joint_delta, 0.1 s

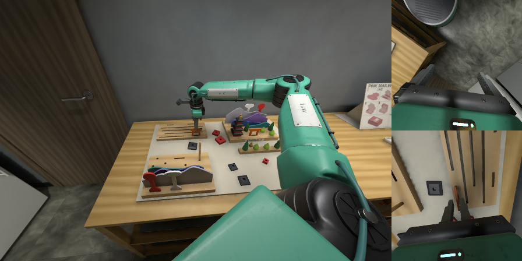R joints 105 56 -113 91 -81 79 -29, 625 -394 107, 0 1 -100, 87 -49 0, 16. L joints 116 74 -95 123 107 -102 51, 432 364 255, 0 0 -100, 0 100 0, 110. Torso joints 543. Base. Head -34 39. Camera 125 -48 565, 64 -44 -63, -57 -82 0

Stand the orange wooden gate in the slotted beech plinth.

R483499498498491484506500 B500500500
